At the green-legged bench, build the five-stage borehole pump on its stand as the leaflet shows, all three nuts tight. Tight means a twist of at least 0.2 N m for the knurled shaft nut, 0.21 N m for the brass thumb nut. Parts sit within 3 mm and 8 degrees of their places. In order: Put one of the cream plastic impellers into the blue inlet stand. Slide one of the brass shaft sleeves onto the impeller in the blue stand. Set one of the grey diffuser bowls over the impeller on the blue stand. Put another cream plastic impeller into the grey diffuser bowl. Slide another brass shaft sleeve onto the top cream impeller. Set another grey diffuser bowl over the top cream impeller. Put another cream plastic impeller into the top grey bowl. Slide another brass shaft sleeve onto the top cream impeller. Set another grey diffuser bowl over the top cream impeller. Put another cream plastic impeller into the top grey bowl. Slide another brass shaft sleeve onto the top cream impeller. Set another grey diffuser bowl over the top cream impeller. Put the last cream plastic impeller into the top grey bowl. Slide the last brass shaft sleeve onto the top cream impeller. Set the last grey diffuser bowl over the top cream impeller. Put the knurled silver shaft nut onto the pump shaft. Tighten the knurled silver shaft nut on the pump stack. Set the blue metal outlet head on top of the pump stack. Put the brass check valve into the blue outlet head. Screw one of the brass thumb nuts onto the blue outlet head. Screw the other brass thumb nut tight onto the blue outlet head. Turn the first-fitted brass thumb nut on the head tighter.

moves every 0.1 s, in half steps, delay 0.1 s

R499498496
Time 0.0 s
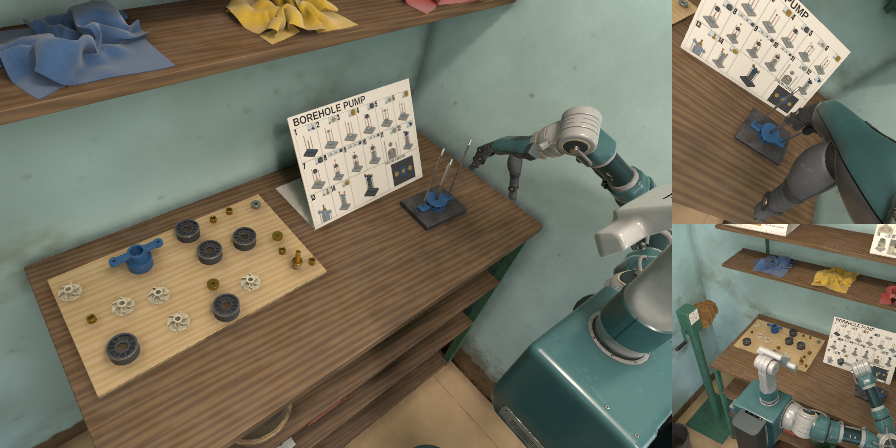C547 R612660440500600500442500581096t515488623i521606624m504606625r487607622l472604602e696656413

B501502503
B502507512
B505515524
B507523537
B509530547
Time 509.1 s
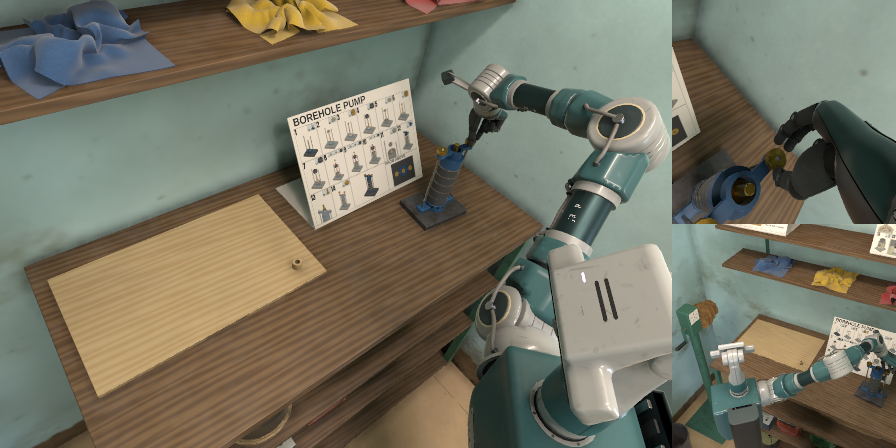C547 R611665484500600499557500582029t512525624i524569626m506569626r490540564l479539558e629593390

Rt499503500r500500502
Rt495507500r500500501
Rt496506499
hold
hold
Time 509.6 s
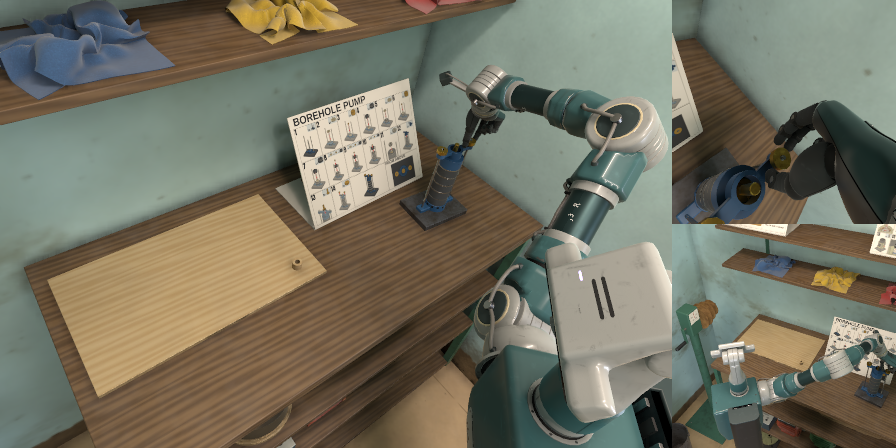C547 R610665484500600499557501582029t516524625i524568626m506569625r490540566l478539560e629593390

Rt499500500
hold
R500500497
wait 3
R499498496500464500500
R499498496500428500500
R505496494502408499500
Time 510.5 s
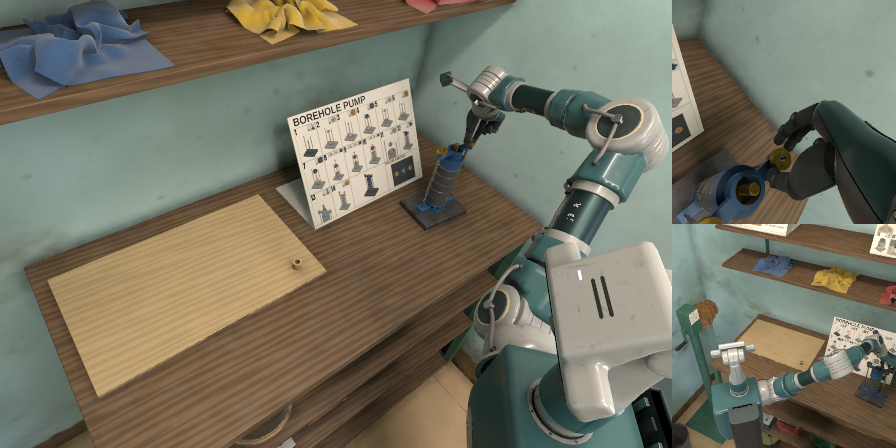C547 R610665485500600499550501586028t515525624i524568626m506569625r490540566l478539560e631594389

R504498495503412500500
R502498496501444502500
R498500497500478500500
hold
Rt500503500i500496500m500497500
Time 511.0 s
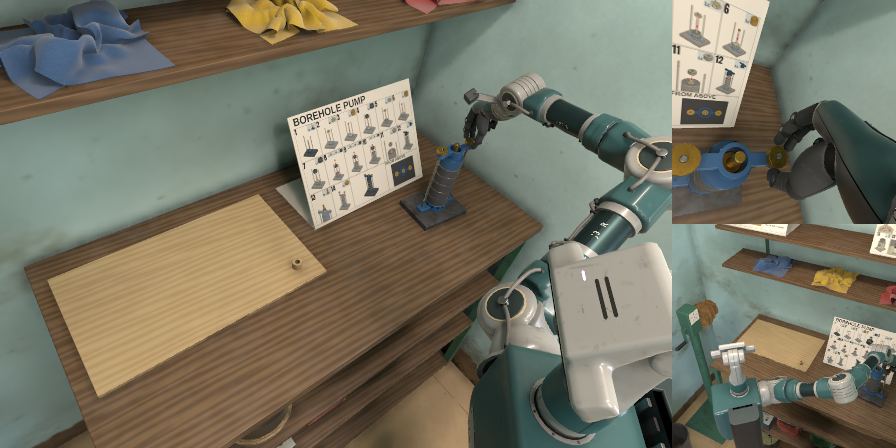C547 R611665484499600500495500600028t515525624i524568626m506569625r490540566l478539560e647605384

Rt500505500i500494500m500495500
Rt500505500i500493500m500495500
Rt500502500i500494500m500500499
Rt501513496i499493497m499493497r500501499l500500499
Rt503526490i497487495m499487494r500500497l501500497
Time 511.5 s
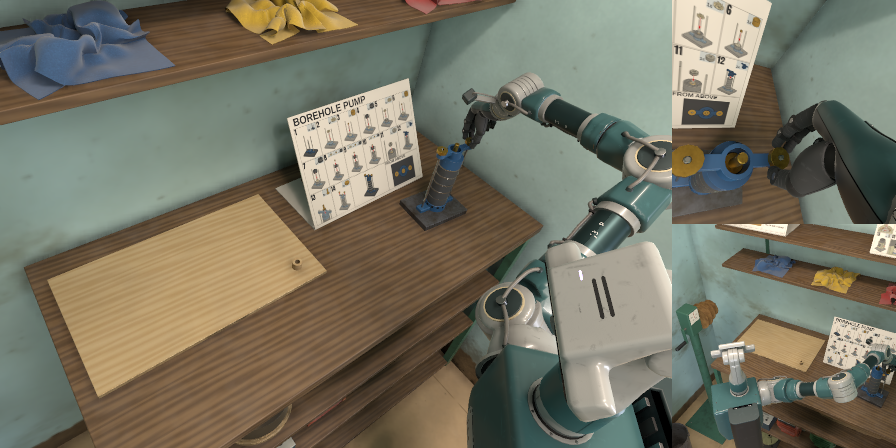C547 R610665484500600500495500600022t515528625i525563626m507567625r490540566l478539560e647605384

R498500497500504500500t503527490i497487495m499486495
R499498498500534500500t502525491r500500497l501501497
R497498500500568500500i498486495r500500497l501501497
R497500500500586497500t503527490i498485495m500487495
R499500498502584499500t507530487i497485494m500484493r500500497l500500498
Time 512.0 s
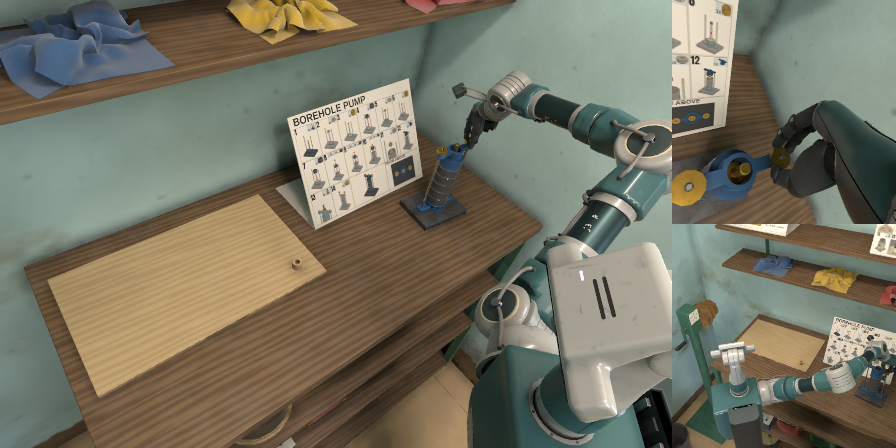C547 R610665484500600499526501597018t511530624i524562625m506565625r491540561l479540555e641598385

R500500497500558500500t511533486i497485494m500482492l500500498
R502500496500526500500t514532487r499500497l500500498
R502498496500508500500t516531487i497487495r499501498l500501498
R502498496500504500500t513524492i497491497m498486495r500501499
Rt504508498i499497499m499495498r500500501l500500501
